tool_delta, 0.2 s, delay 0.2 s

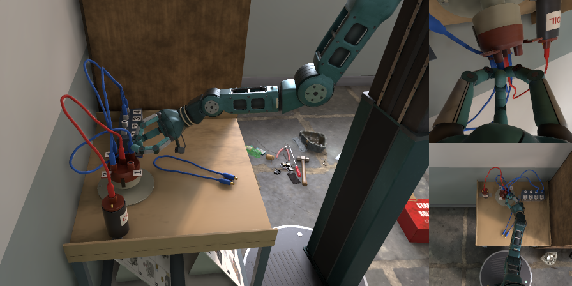R -187 574 719, -81 17 -56, 32 -68 -66, 8, tips 0 -9 150, 13 7 149, 12 -7 130. Base. Camera 705, 3 62 79, 100 -5 0

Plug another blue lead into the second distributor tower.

R499503499501502500497t500518488i478487485m500500500 B500500500
